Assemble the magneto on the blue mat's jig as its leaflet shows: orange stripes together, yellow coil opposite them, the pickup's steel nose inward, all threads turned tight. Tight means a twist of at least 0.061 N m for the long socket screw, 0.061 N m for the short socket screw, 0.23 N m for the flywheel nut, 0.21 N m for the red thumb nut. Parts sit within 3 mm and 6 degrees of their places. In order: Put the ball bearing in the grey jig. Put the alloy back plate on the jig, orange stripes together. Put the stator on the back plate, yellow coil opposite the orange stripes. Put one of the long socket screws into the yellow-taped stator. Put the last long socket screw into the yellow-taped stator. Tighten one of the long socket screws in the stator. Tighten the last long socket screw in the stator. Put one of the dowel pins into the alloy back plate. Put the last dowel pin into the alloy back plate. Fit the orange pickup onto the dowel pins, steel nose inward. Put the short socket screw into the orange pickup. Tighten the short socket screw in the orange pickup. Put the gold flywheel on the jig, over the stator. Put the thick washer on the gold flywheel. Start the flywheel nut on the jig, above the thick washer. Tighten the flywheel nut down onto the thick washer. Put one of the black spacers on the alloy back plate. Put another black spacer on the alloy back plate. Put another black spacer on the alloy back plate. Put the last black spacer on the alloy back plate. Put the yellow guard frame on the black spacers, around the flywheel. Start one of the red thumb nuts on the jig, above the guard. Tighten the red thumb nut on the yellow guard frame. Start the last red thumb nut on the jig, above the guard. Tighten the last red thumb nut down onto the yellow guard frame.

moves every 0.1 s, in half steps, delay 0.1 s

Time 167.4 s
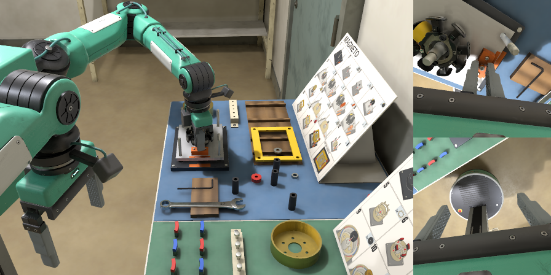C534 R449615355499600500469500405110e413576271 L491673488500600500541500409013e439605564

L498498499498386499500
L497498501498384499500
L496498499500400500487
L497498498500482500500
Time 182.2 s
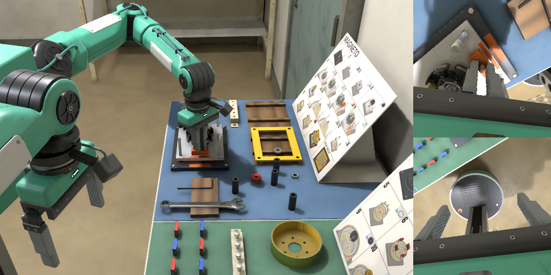C534 R449615355499600500469500405110e413576271 L492673488500600500445500416013e439606564

L497498501500384500500
L497496498499386502500
L497496498499386502500
L498498499500384500500
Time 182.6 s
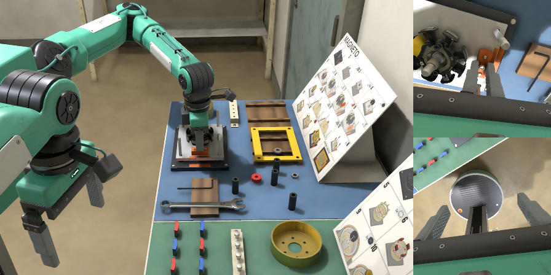C534 R449615355499600500469500405110e413576271 L491673488500600500519500402013e439606564

L498498499500384500500
L498498499500384500500
L497498501500384500500e504498501
L497498501500402500487
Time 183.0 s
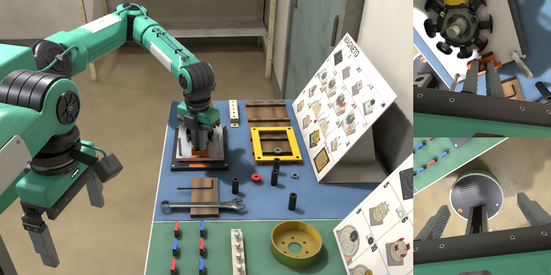C534 R449615355499600500469500405110e413576271 L492673488500600500588500453013e439607564

L498496499500484500500
L497498498500570500500
L498498499500608500500
L497498498500616500500
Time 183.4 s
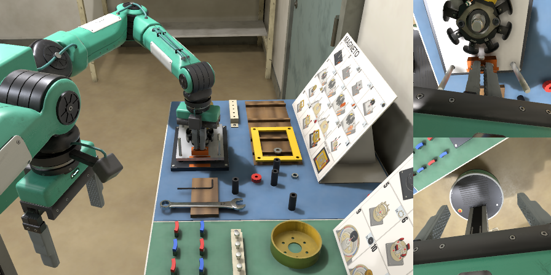C534 R449615355499600500469500405110e413575271 L492673488500600500590500457007e439606564

L497498498498616499500
L497498498498614499500
L497498498501614498500
L497498498501616498500
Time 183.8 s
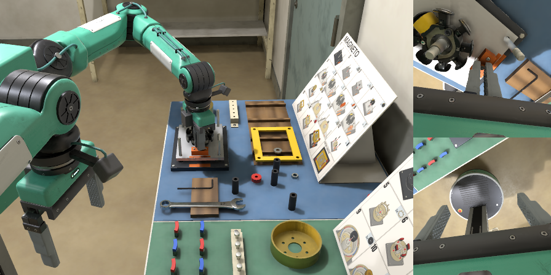C534 R449615355499600500469500405110e413575271 L492673488500600499535500406007e439606564

L497498498500616500500
L498498499500616500500
L497498501500616500500
L497498501501616498500
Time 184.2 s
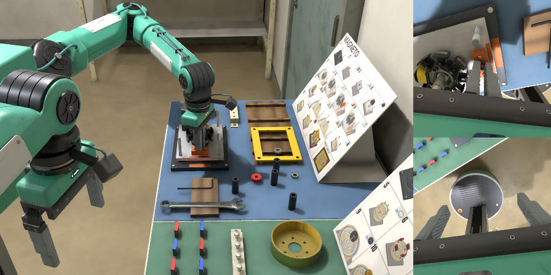C534 R449615355499600500469500405110e413575271 L492673488500600500449500414007e439606564

L497498501501614498500
L498498499500614500500
L498498499500616500500
L498498499501616498500
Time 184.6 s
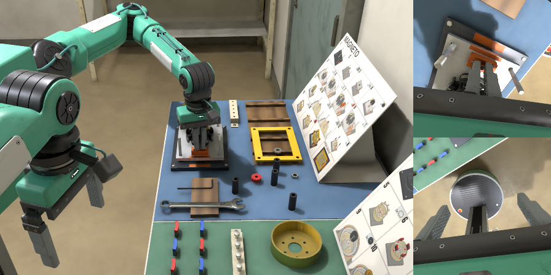C534 R449615355499600500469500405110e413575271 L492673488499600500400499496007e439607564

L497498501499616497500
L497498501498614499500
L498498499501614498500
L498498499501616498500
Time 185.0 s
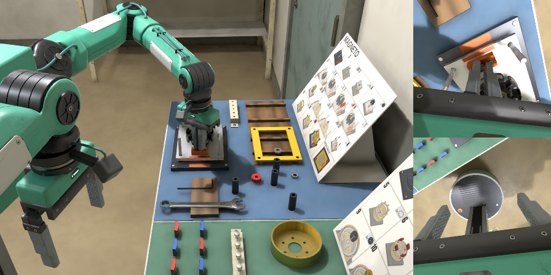C534 R449615355499600500469500405110e413575271 L491673488500600500433500574007e439606564

L498498499500616500500
L498498499500616500500
L498498499498616499500
L498498499498606499500
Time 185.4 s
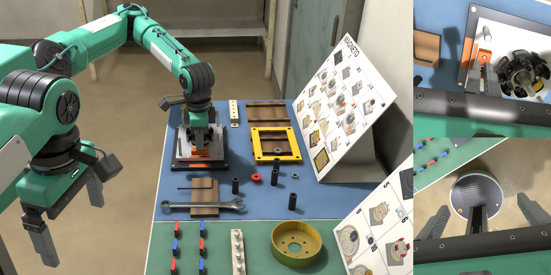C534 R449615355499600500469500405110e413575271 L491673488499600500504500600007e439607564

L498498499501566498500
hold
hold
L498498499498500499500
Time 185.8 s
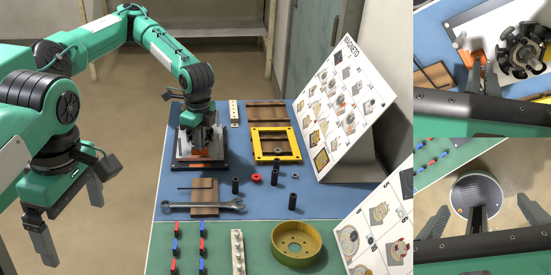C534 R449615355499600500469500405110e413575271 L491673488500600501553500585007e439607564

hold
L498498499500500500500
hold
hold
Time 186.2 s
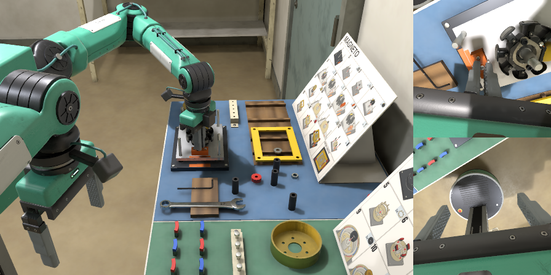C534 R449615355499600500469500405110e413575271 L491673488500600500553500585007e439606564

L498498499500450500510
L498498499500402500506
L498498499500386500500
L498498499500384500500
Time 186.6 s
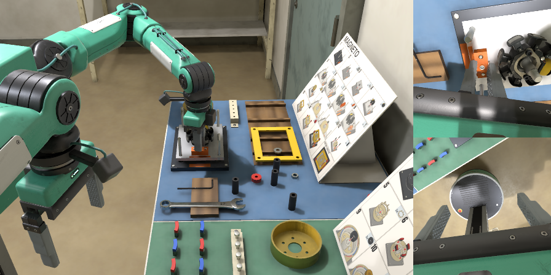C534 R449615355499600500469500405110e413575271 L492673488500600500519500598013e439606564

L496498499500384500500
L496498499500386500500
L498498499500386500500
L498498499500384500500
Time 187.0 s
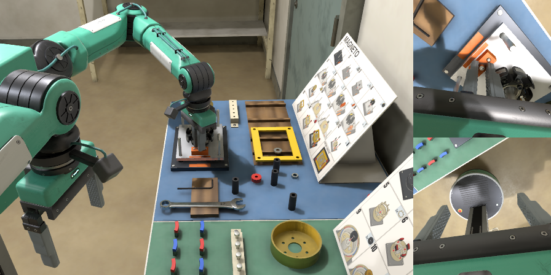C534 R449615355499600500469500405110e413575271 L491673488500600500437500577013e439606564

L498498499499384502500
L498498499499384502500
L497498501500384500500
L497498501500386500500
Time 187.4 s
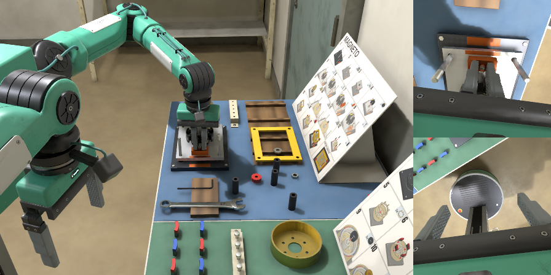C534 R449615355499600500469500405110e413575271 L492673488500600500400500500013e439606564

L498496499500386500500
L498496499499384502500
L497498498499384502500
L498498499500384500500
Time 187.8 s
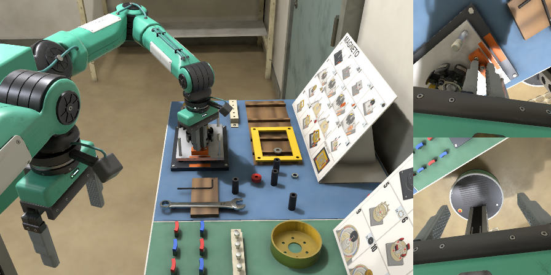C534 R449615355499600500469500405110e413575271 L492673488500600500437500423013e438606564

L498498499500386500500
L497498498499386502500
L497498498499384502500
L497498501500384500500
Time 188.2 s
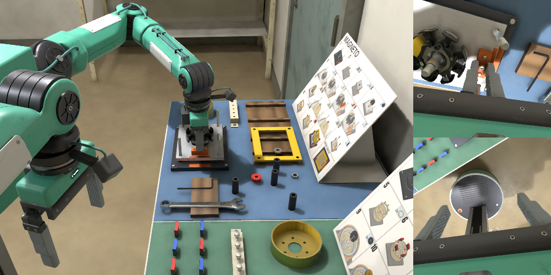C534 R449615355499600500469500405110e413575271 L492673488500600500519500402013e439606564

L497498501500384500500
L498498499500384500500
L498498499500386500500
L498498499500402500487
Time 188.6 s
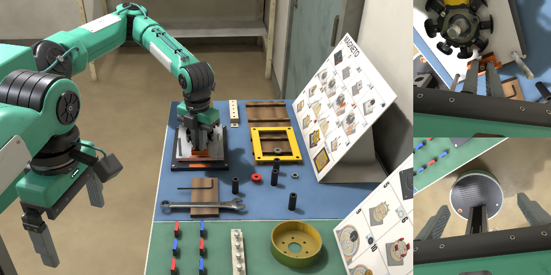C534 R449615355499600500469500405110e413575271 L492673488500600500593500463013e439607564

L497498501500482500500
L498498499500570500500
L498498499500608500500
L498498499500616500500
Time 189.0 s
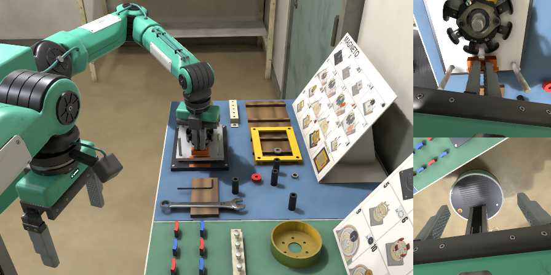C534 R449615355499600500469500405110e413575271 L492673488500600500594500467007e439607564

L498498499501616498500
L498498499501616498500
L498498499500616500500
L498498499500614500500
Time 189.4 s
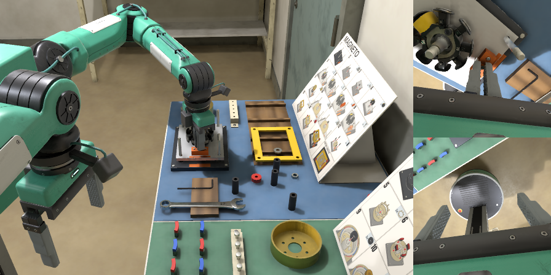C534 R449615355499600500469500405110e413575271 L492673488500600500534500406006e439607564

L498498499498614499500
L498498499499616497500
L498498499501616498500
L498498499501616498500
